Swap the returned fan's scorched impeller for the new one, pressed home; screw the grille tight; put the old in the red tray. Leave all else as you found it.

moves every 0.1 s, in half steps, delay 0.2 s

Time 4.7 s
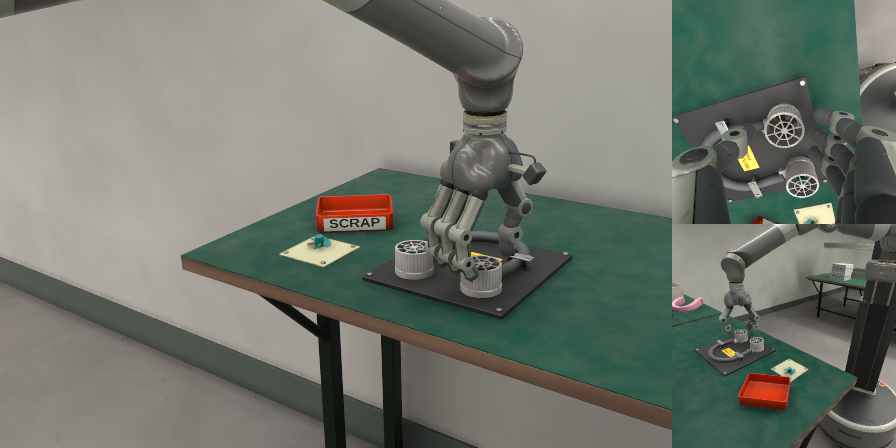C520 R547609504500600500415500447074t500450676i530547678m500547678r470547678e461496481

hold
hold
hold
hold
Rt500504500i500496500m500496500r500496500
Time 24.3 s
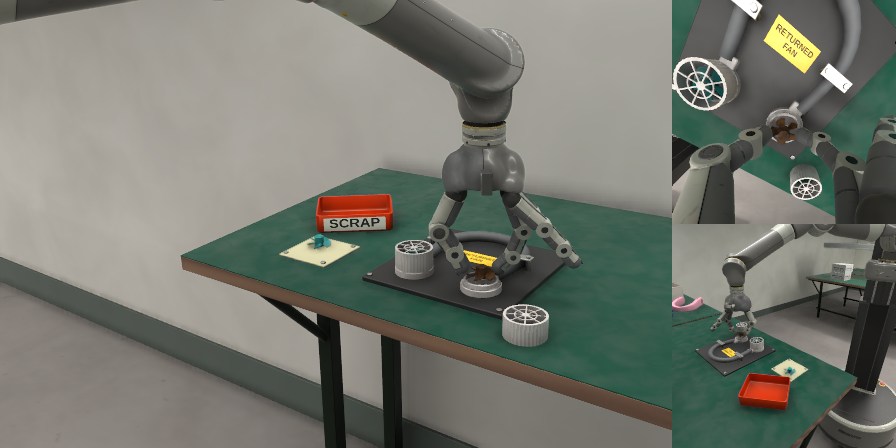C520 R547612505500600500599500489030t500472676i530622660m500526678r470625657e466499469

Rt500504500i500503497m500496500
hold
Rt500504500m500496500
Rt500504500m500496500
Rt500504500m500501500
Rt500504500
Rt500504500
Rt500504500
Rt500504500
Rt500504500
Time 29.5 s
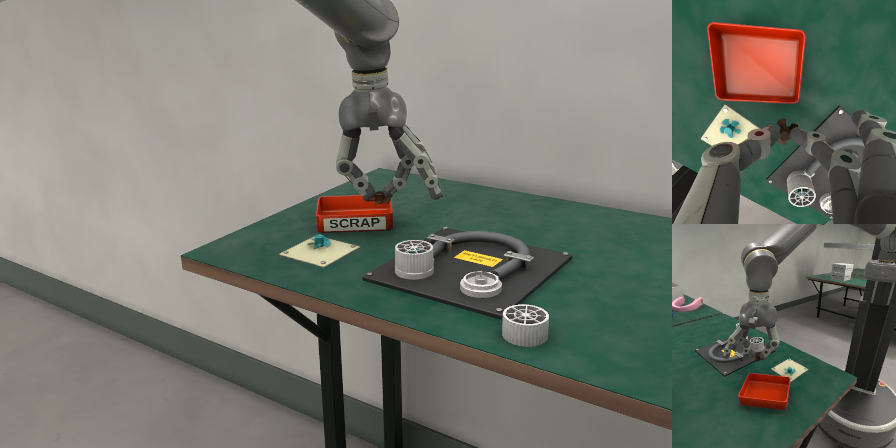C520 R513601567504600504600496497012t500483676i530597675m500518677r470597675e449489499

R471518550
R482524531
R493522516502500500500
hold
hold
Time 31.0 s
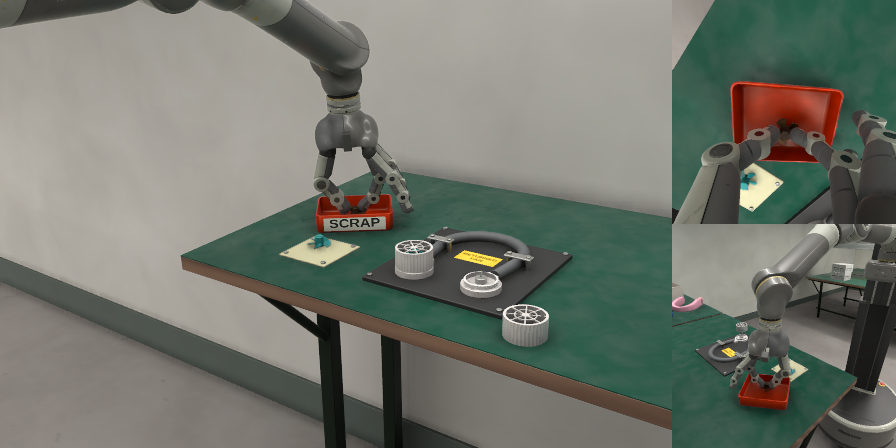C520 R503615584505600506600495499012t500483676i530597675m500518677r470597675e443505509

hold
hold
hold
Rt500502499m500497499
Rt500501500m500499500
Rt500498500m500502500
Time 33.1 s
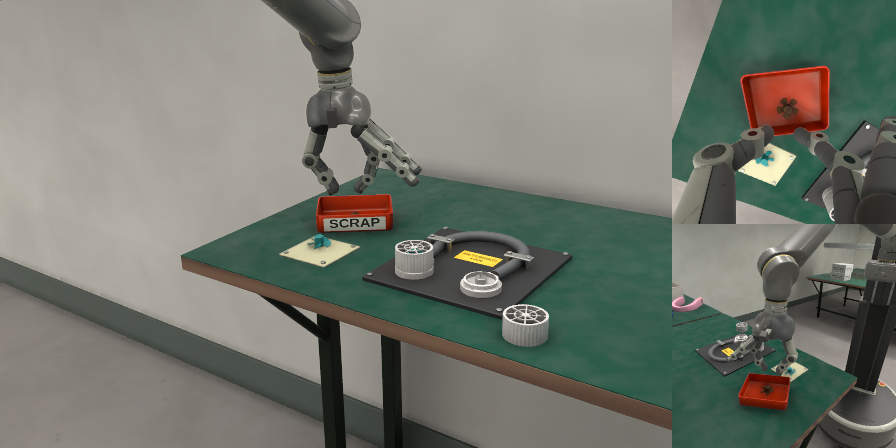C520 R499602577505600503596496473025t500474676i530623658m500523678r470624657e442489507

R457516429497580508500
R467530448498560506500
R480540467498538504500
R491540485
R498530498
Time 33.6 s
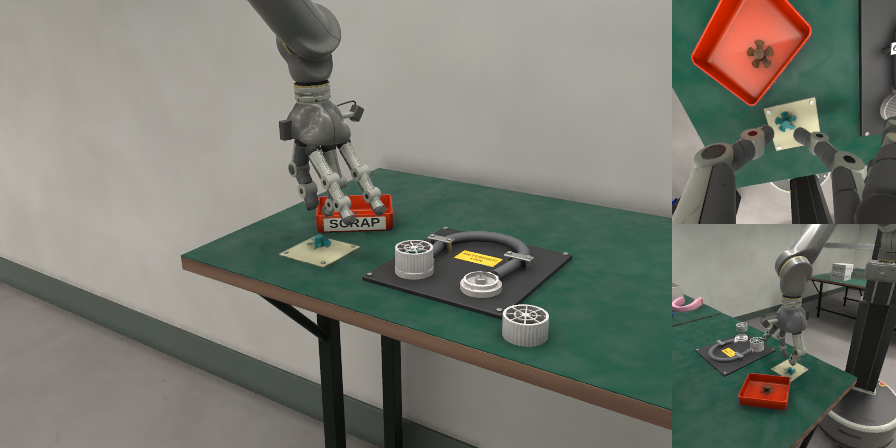C520 R488606559501600500555500416026t500474676i530625657m500523678r470624657e437472504

hold
R500502500500500500500
hold
R500500500
hold
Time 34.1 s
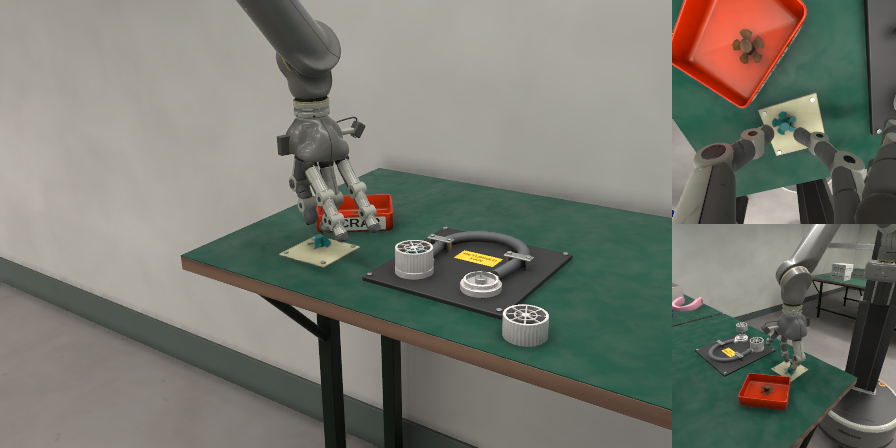C520 R487611558500600500552500414026t500474676i530625657m500523678r470624657e437475505

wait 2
R500508500
R502518498
R502524498
R500522500
R500518500
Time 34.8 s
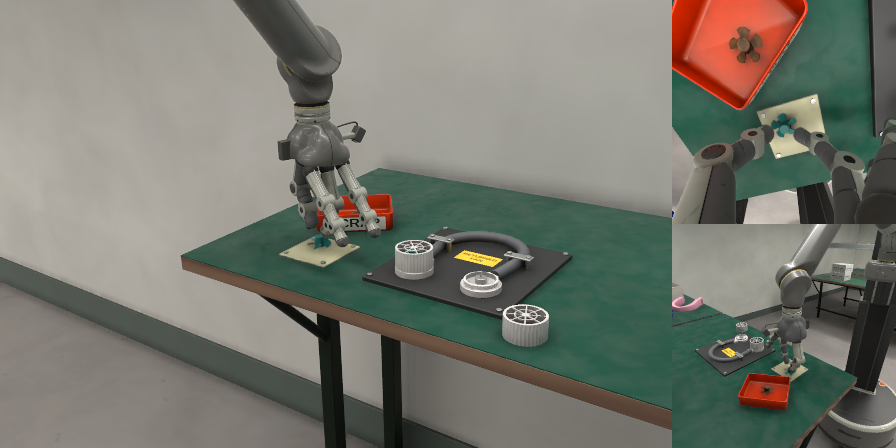C520 R488614558500600500552500415026t500474676i530625657m500523678r470624657e438476506

R500514500
hold
hold
hold
hold
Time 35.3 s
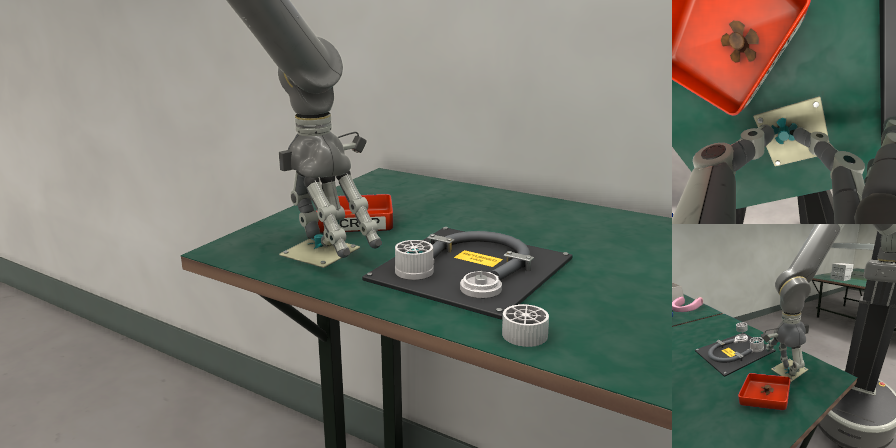C520 R488617558500600500552500415026t500474676i530625657m500523678r470624657e439480506

Rt500505500m500496500
Rm500495500
Rt500505500m500495500
Rt500505500m500495500
Rt500505500m500495500
Rt500505500m500495500
Rt500501499m500498499
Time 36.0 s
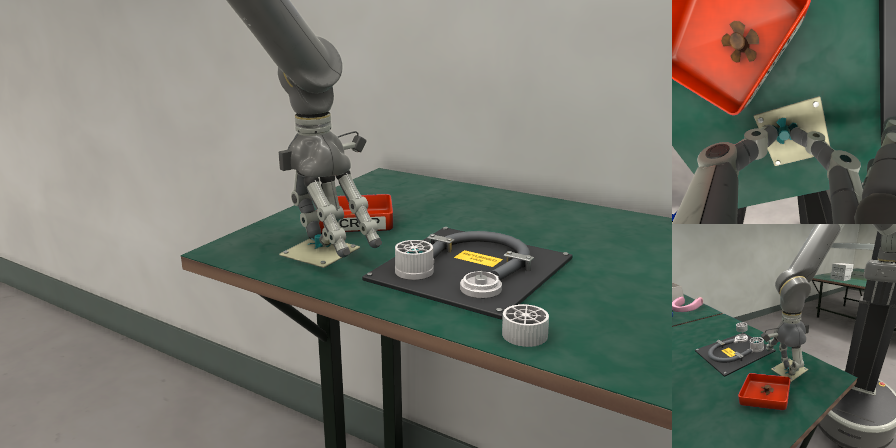C520 R488617558500600500552500415016t500479676i530625657m500518678r470624657e439480506

Rt500505497i500497503m500491496r500498502
Rt500510496i500493506m500484493r500493506
Rt500514494m500480491
R500496500i500492506r500492506
R500478500i500492506r500492506
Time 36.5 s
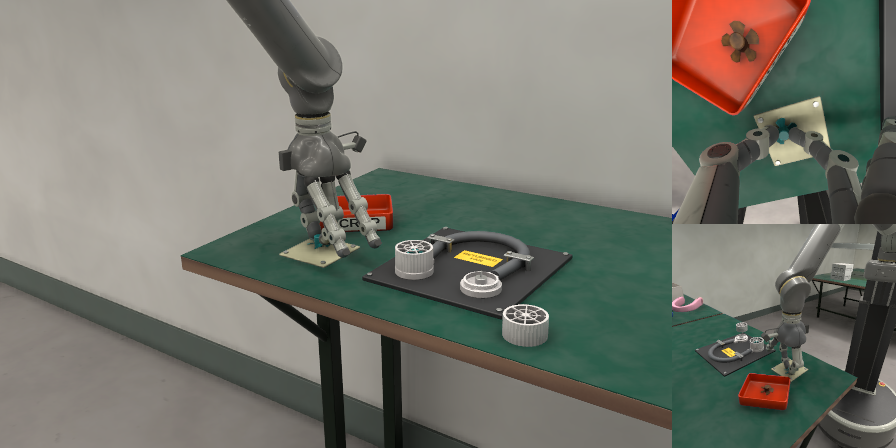C520 R488617558500600500552500415012t500481676i530623659m500516678r470622659e439480506

R502458498i500492506r500492506
R509436493i500492505r500492505
R519430481i500492505m500482493r500492505
R543448461500502500500i500492505r500492505
R564474442500504502500i500492505r500492505
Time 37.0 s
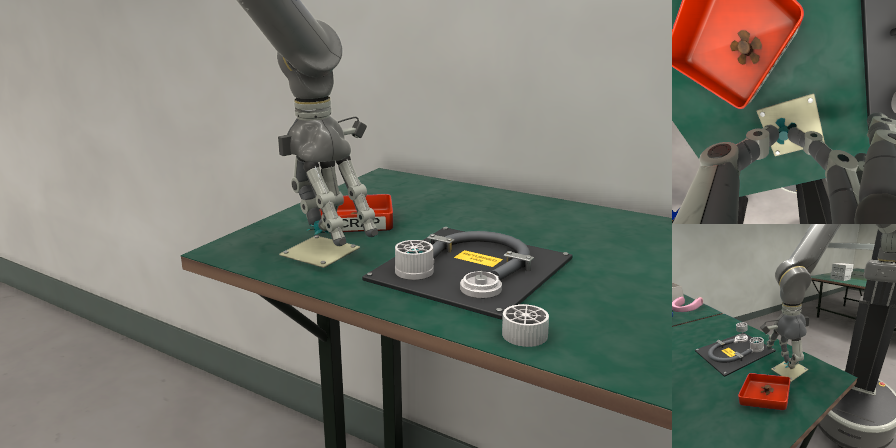C520 R488611557500600500552500415011t500481676i530612667m500515677r470612667e437473504

R577492433500504502500i500492504r500492504
R579498431500504500500
R577500431500504500500
R577500433500504500500i500496501r500496502
R577500431500504500500
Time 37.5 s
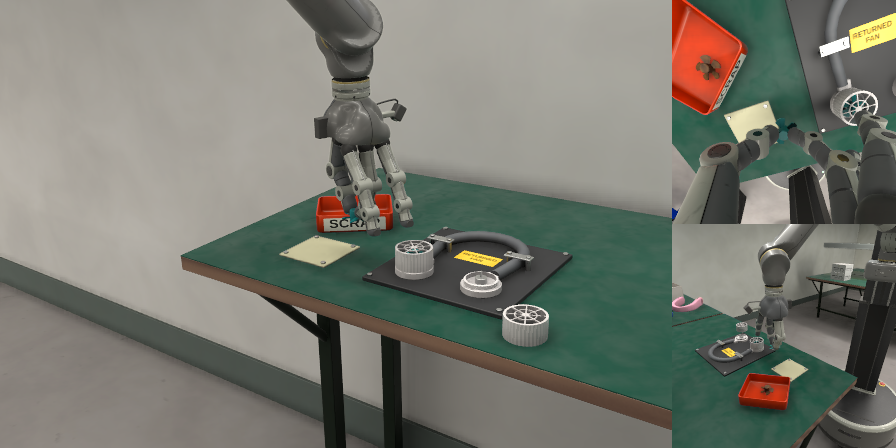C520 R506601542500600500549500413011t500481676i530599675m500515677r470598675e444471495

R575500431500504500500e539526458
R577500433500504498500e537528458
R577502433500504498500
R574500435500504500500
R572502435
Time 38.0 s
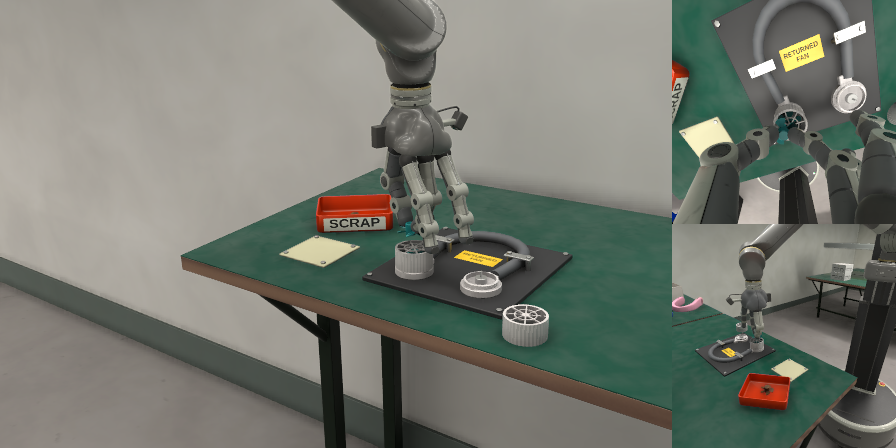C520 R527601523500600500546500411011t500481676i530594676m500515677r470595677e454477484

R564506442500502498500
R553514453500504498500
R534520470
R521524481
R509516493
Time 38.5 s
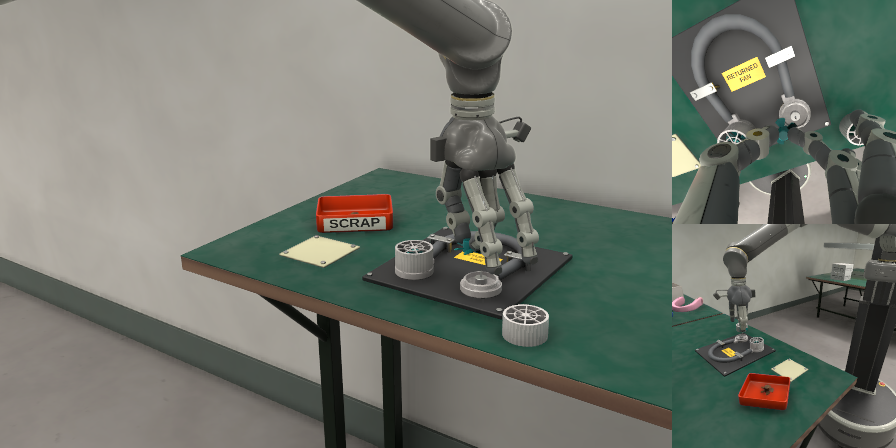C520 R545603507500600500543500410010t500481676i530594676m500515677r470595677e462490476

hold
hold
hold
hold
R502504500
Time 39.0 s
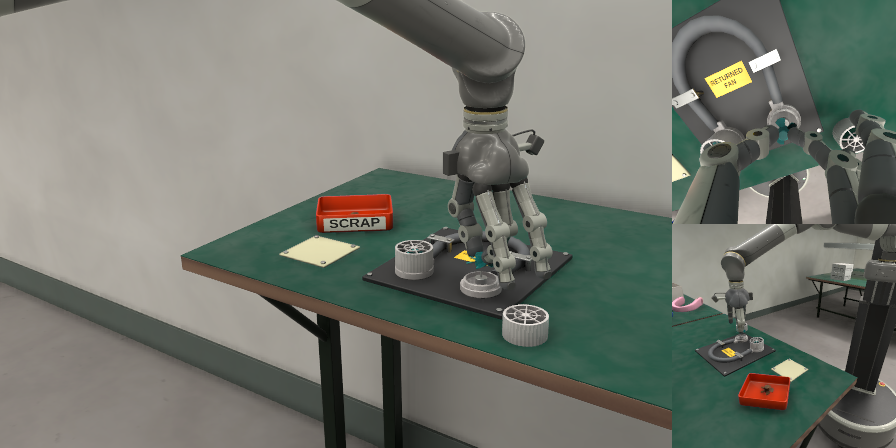C520 R548606504500600500543500410010t500481676i530594676m500515677r470595677e464494475

R502508500
R500510500
R500508500
R500508500
R500510500
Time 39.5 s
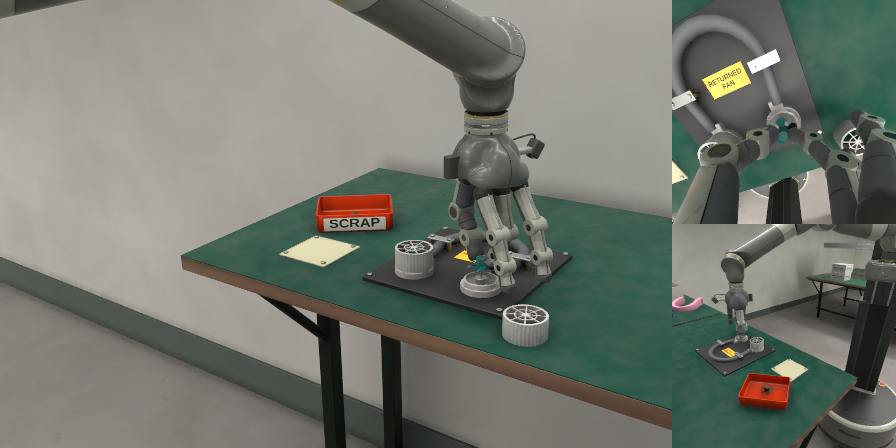C520 R548608504500600500543500410010t500481676i530594676m500515677r470595677e464496475

R500510500
R500510500
R500512500
R500516500
R500518500
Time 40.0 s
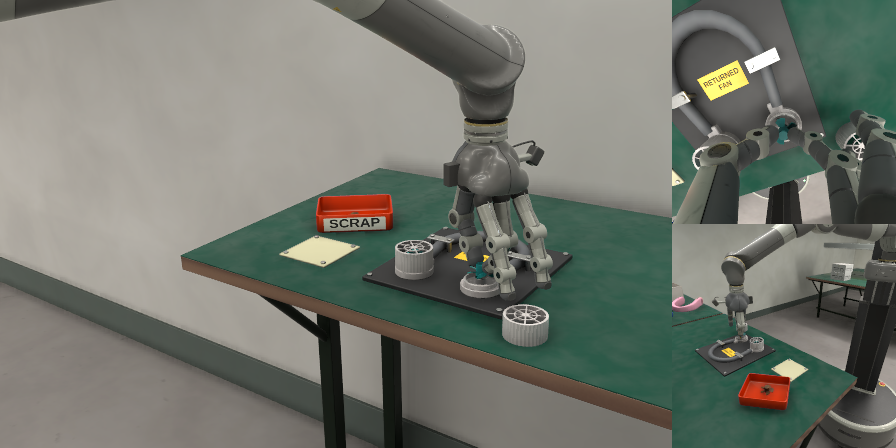C520 R548611504500600500543500410010t500481676i530594676m500515677r470595677e464498475

R500524500t500515494m500483494
R500526502
R500530502t500514495m500482493
hold
R500528502
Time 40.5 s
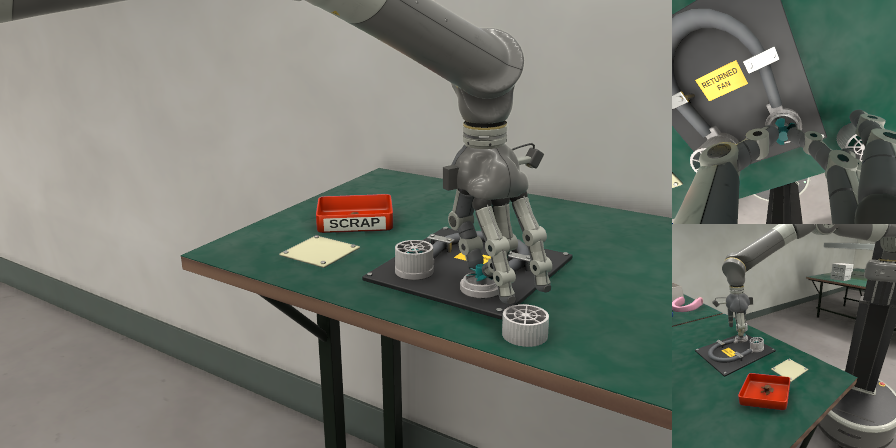C520 R548611504501600501543500410011t500481676i530594676m500515677r470595677e464499475

R500518502
R500510502
R500504502
R500500502
R500498502
R500496502
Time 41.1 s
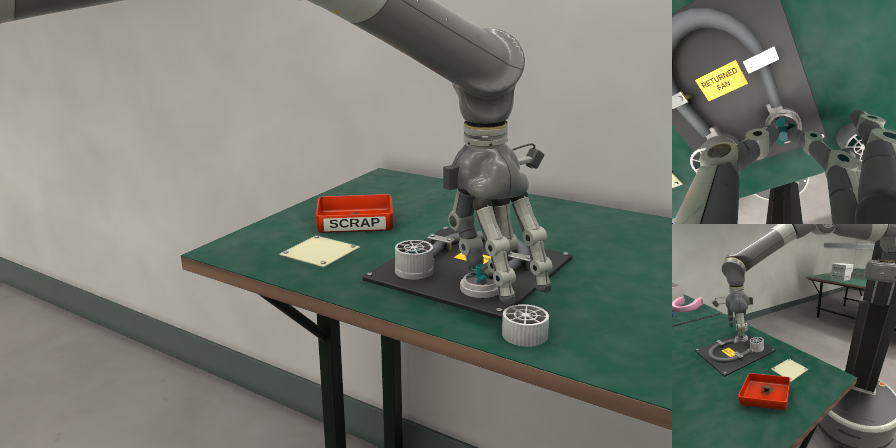C520 R548611504500600500543500410011t500481676i530594676m500515677r470595677e464498475

hold
hold
Rt500509497i500500501m500489496
Rt500493503i500499501m500506504r500499500
Rt500459508i500497502m500532509r500497501
Rt500437504i500496502m500564504
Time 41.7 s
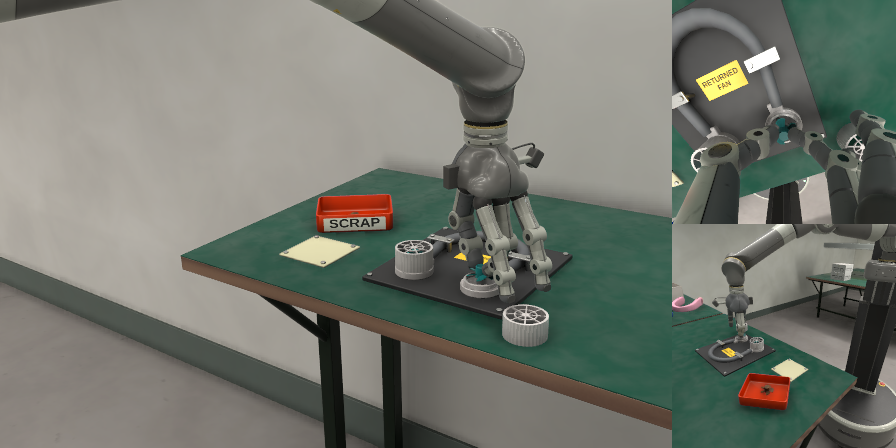C520 R548611504500600500543500410011t500481676i530595676m500515677r470595677e464498475

Rt500439499m500564498r500497501
Rt500456493m500544493
Rm500522493
Rt500487495m500510496
Rt500492496
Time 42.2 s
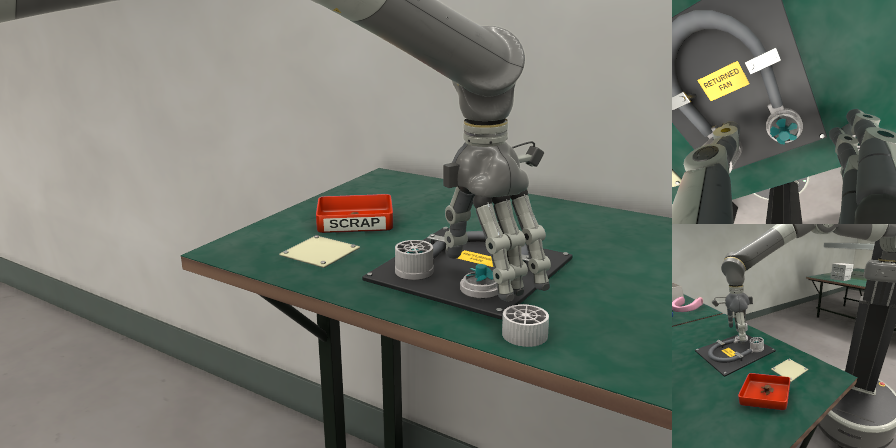C520 R548611505500600500543500410136t500420681i530591678m500580682r470591678e464498475

R500488498500498500500t500504498i500491500m500493499r500491500
R500464496500494500500t500510499i500488500m500488500r500487500
R505452482500472500500t500511500i500489500m500488500r500488500
R511462461500438500500t500509499i500490499m500489499r500489499
R514478443500416502500t500507500i500489500m500489500r500488500
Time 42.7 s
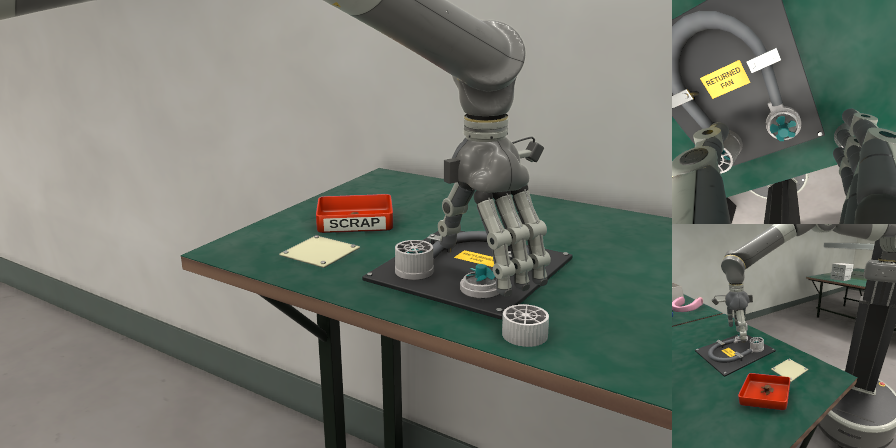C520 R548607504500600500545500411144t500414677i530583679m500582678r470583678e464495475

R516488439500408502500t500507500i500489500m500488500r500488500e514494447
R516494441500408500500t500507500i500489500m500488500r500487500e514498447
R514498443500410500500t500507500i500489500m500488500r500488500
R514502443500410500500t500508499i500489500m500488500r500488500
R516506443500410500500t500508499i500489500m500488500r500488500
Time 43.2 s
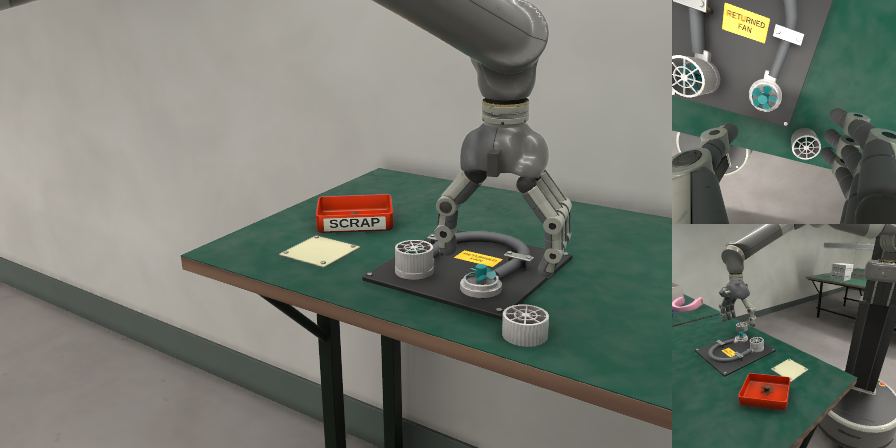C520 R552601490500600500594500466115t500426677i530567678m500565678r470565678e466491463

R514512447500416500500t500509499i500489500m500495500r500495500
R511522453500426500500t500510500i500490500m500495500r500495500
R508530466500446500500t500511500i500495500m500496500r500496500
R505532484498474500500t500511500i500497500
R500526496t500499500m500499500r500499500
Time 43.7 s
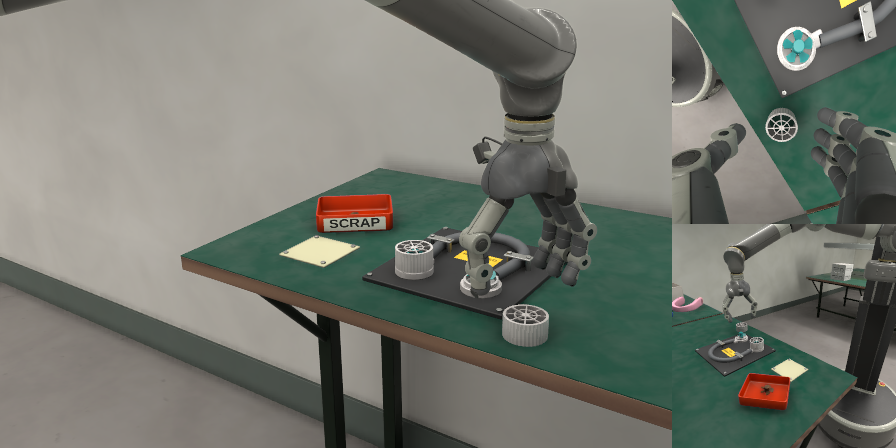C520 R556604475500600500589500545091t500437676i530551678m500552678r470552678e469494452

R500514500500500498500t500502500i500496500m500497500r500497500
Rt500502500i500499500m500499500r500499500
R500500500500500500500t500505500
Rt500505500
Rt500501500
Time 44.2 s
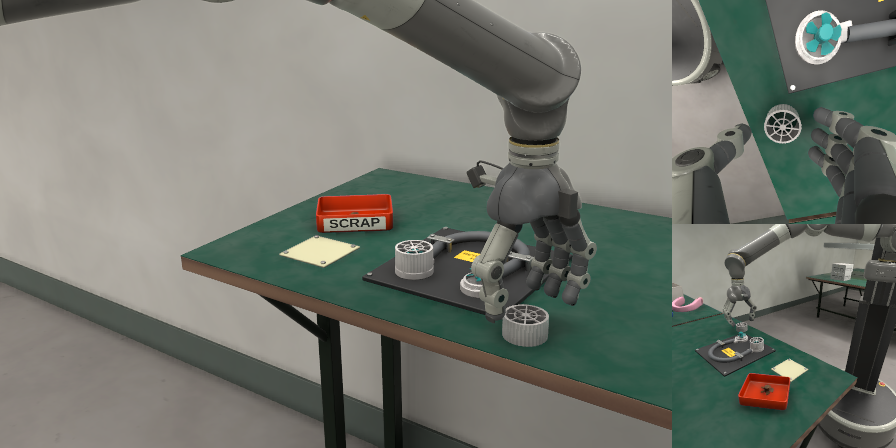C520 R556609473500600500583500555080t500444676i530547678m500547678r470547678e470498451

Rt500505500i500497500m500497500r500497500
Rt500502500i500500499m500501500r500501500
Rt500504500i500498500m500498500r500498500
R498504498t500501500i500502500m500501500r500501500
R494512496
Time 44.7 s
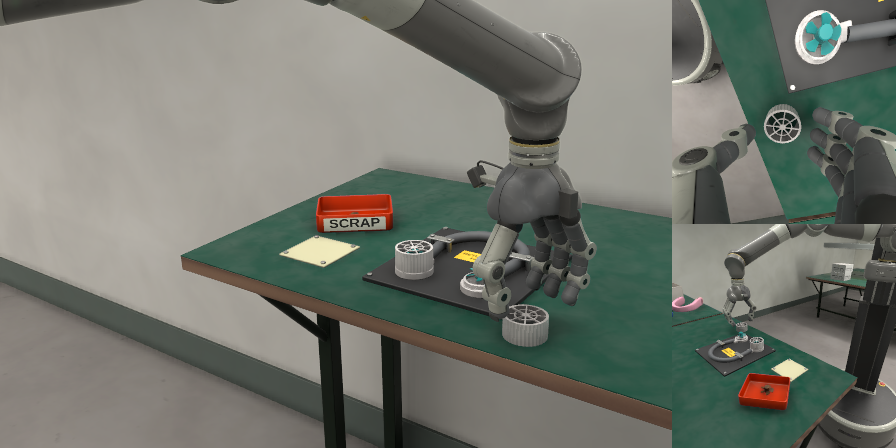C520 R556610473500600500583500555074t500449676i530546678m500547678r470547678e470498451

R494522494i500501500
R498528496
R500528500
R500522502
R498516500
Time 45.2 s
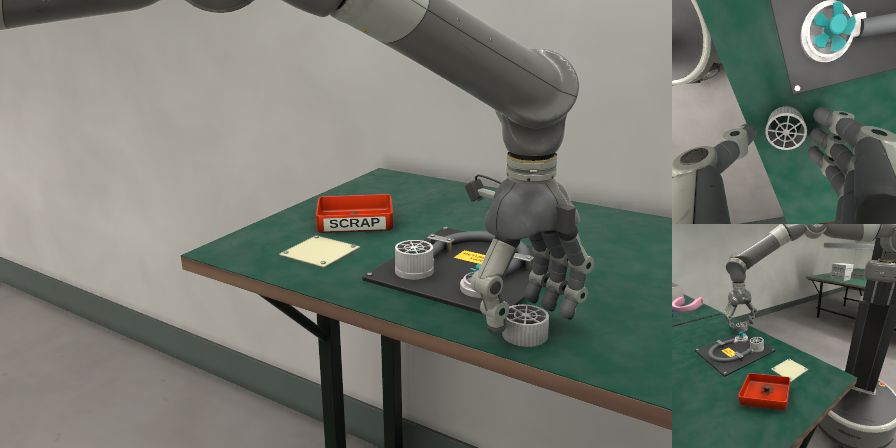C520 R555615472500600500583500555073t500450676i530547678m500547678r470547678e470500451

hold
hold
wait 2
Rt500508500i500492500m500492500r500492500
Rt500512500i500488500m500488500r500488500
Rt500512500i500488500m500488500r500488500
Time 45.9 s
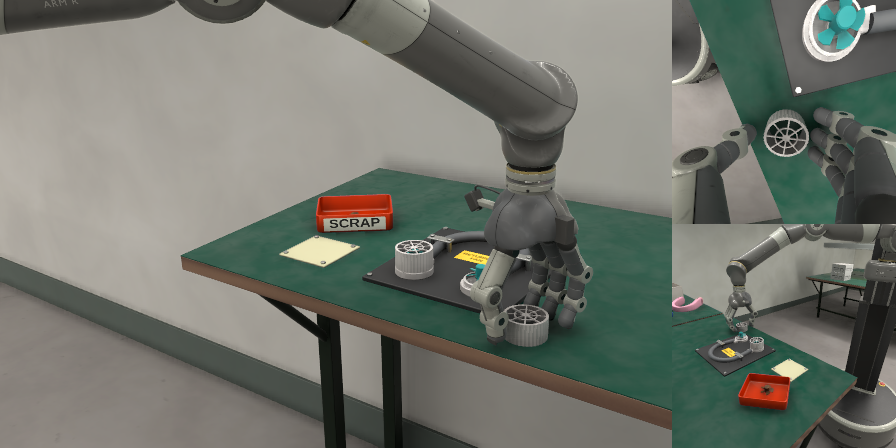C520 R555617472500600500583500555074t500450676i530547678m500547678r470547678e470503451

Rt500512500i500488500m500488500r500488500
Rt500500499i500488500m500497500r500488500
Rt500499500i500488500m500500499r500488500
Rt500509498i500499499m500494498r500499499
Rt500520495i500498498m500490498r500498498
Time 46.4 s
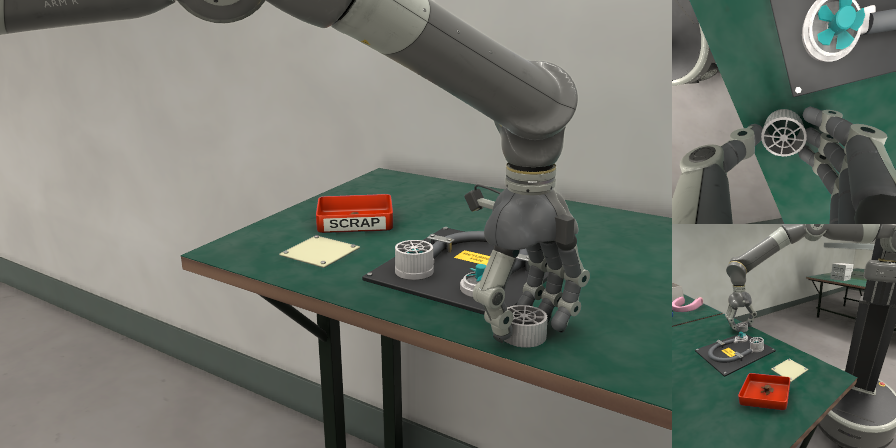C520 R555617472500600500583500555054t500460676i530531678m500538679r470531678e470503451

Rt500528492i500495497m500486497r500496497
Rt500524493m500484497
Rt500523493i500492498m500477495r500492498
Rt500521494m500476495
R500490500r500492498
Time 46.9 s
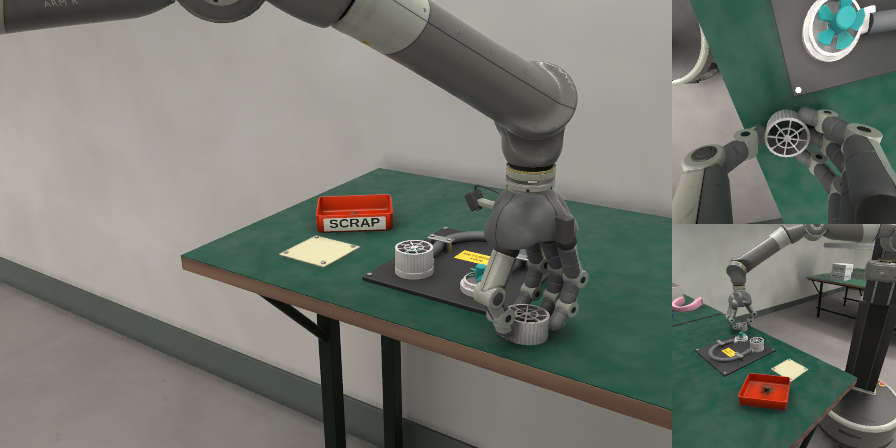C520 R555617472500600500583500555052t500466675i530527677m500541678r470526677e470503451

R500474500
R500452504500494500500
R495432512500482500500
R492430528500460500500
R487456547500428500500e494470506
R484482563500404502500e497496510
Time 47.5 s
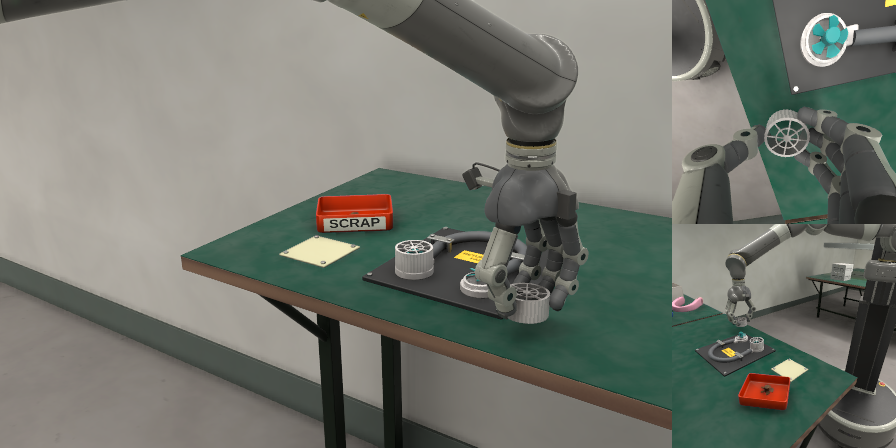C520 R555608473500600500580500561052t500465675i530526677m500540678r470526676e469495451

R484494567498398502500
R484498567500398500500
R482500567500398500500
R482502561500404500500
R486506553500416500500
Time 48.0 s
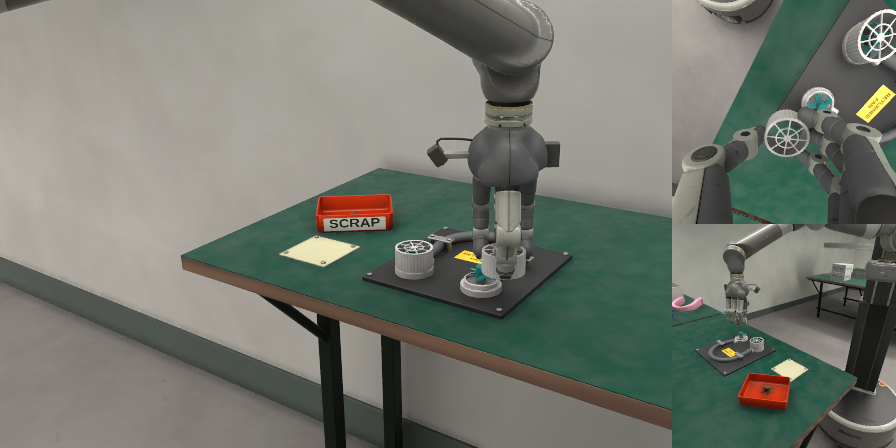C520 R551601490500600500507500600052t500465675i530526677m500540678r470526676e468492455

R489510543500432500500
R492514532500450500500
R495514522502470500500
R497510510502488500500
hold
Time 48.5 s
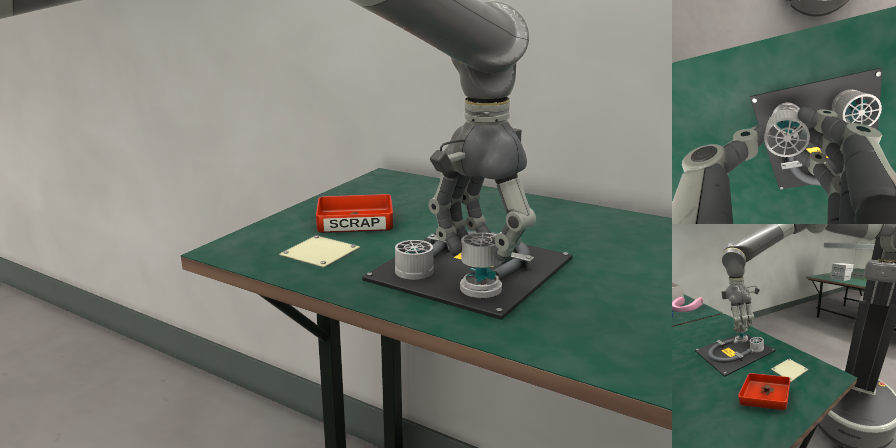C520 R548603503500600500438500579052t500465675i530526677m500540678r470526676e468495460

hold
R500498498500500500500
hold
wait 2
R502510498
R504520496
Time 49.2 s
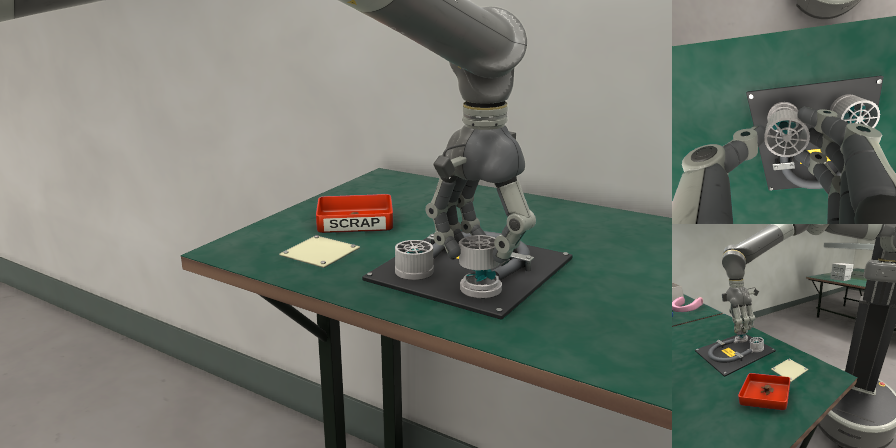C520 R547605504500600500434500575052t500465675i530526677m500540678r470526676e468496461

R502526498
R500528500
R500524500
R500516500500504498500
R498508500500524498500
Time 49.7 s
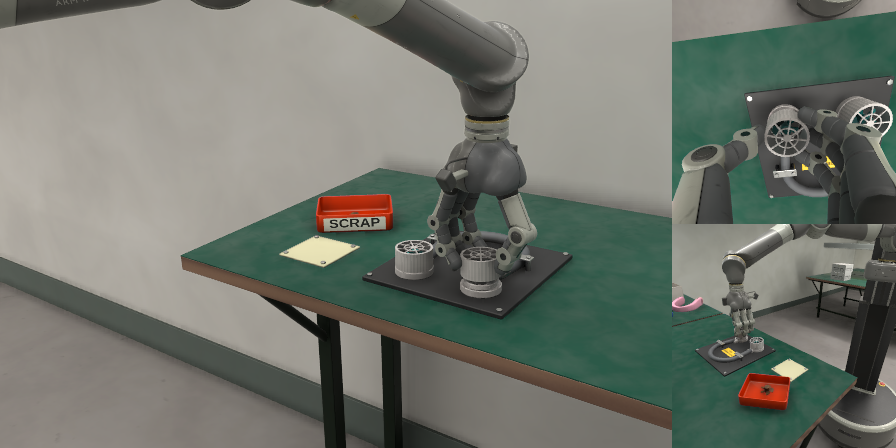C520 R548610504500600500434500575052t500465675i530526677m500540678r470526676e468500461

R498502502500548500500
R498502502498574500500
R498502502498592500500r500495499
R498502502498598500500
R498502504500598500500
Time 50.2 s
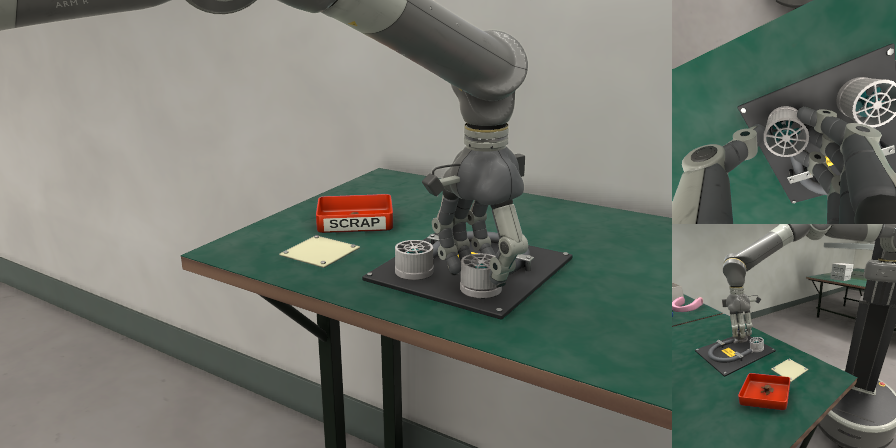C520 R548612503500600500464500593052t500465675i530525676m500540678r470524676e468501463

R498502504500598500500
R498502504498598500500
R500502504498598500500
R500502504498598500500
R500502504500600500500
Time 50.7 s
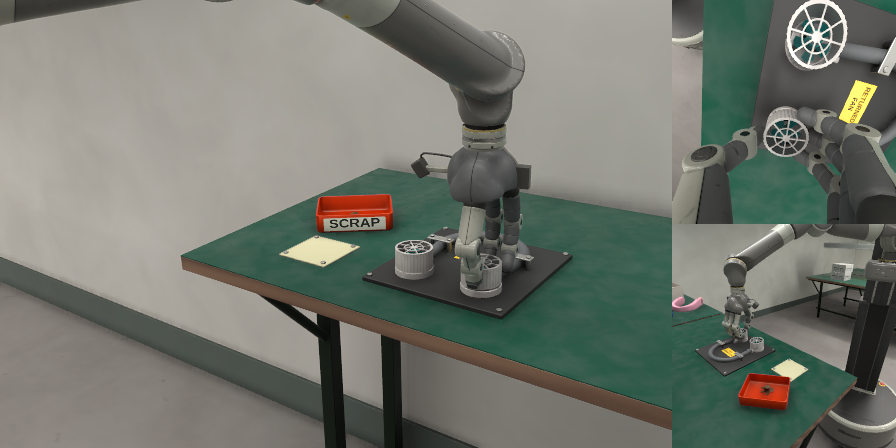C520 R547612503500600500554499584052t500464676i530525676m500539678r470524676e467499466

R500502504500602500500
R502502504500604502500
R502502502500604502500
R502502502500604500500
R502504502500604500500
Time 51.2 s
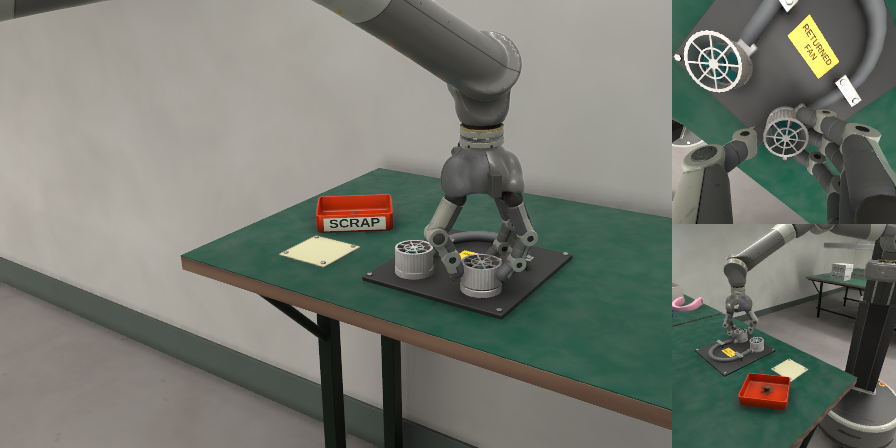C520 R547612504500600500600500503052t500464676i530525676m500539678r470524676e465498471

R502502502500604502500
R502502500500602502500
R502504500500604500500
R502504500500604500500
R502504498502602500500
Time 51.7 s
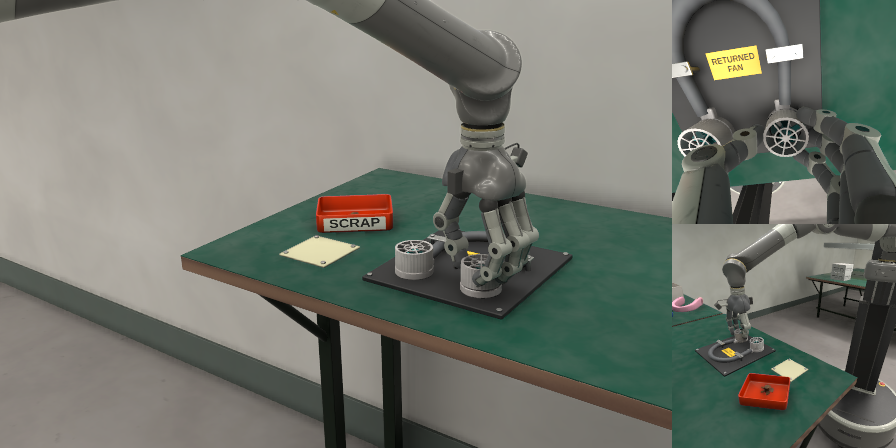C520 R547612504500600500557500418052t500464676i530525676m500539678r470524676e463498476

R502504498502604500500e497504508
R500504498500604500500
R500504498500604500500
R500504498502596500500
R500504498502586500500
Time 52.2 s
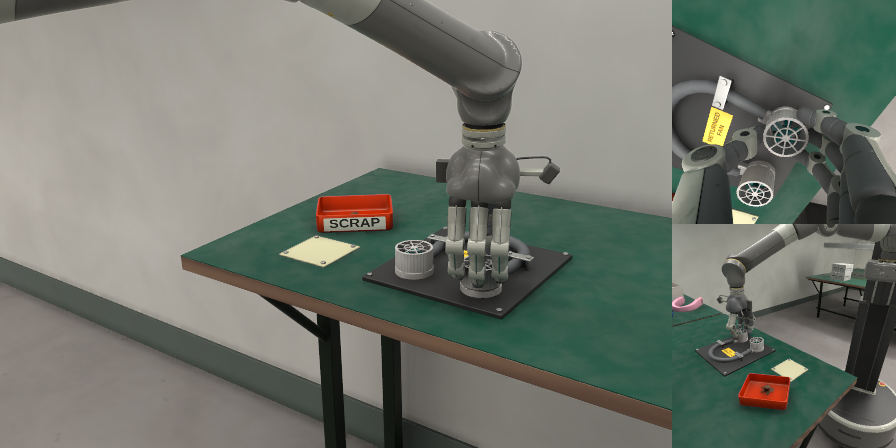C520 R547612505500600500462500408052t500464676i530525676m500539678r470524676e462499481

R498504498500558500500
R498502498500524500500
hold
hold
Rt500517496i500496499m500484497r500498500
